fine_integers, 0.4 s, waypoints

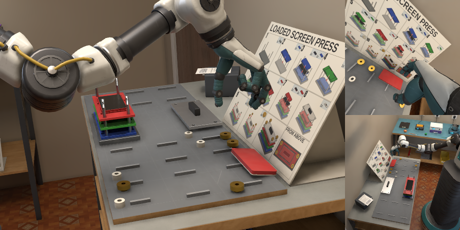R 519 -520 1020, -13 8 -99, 84 -52 -15, 60, tips 15 9 125, 24 85 125, 6 85 126, -10 40 66, -21 39 60. Base. Camera -242 -1155 1327, 64 70 -32, 72 -69 -7
51879,-52017,101992,-26232,-14631,1070,6041,1533,930,12454,2377,8451,12549,635,8492,12577,-1002,4010,6642,-2146,3890,5972,0,0,0

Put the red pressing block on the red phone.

54810,-54125,95063,-25911,-14896,1264,6144,1545,844,12451,2375,8552,12547,631,8528,12580,-995,4000,6570,-2115,3896,5986,-3,12,-1
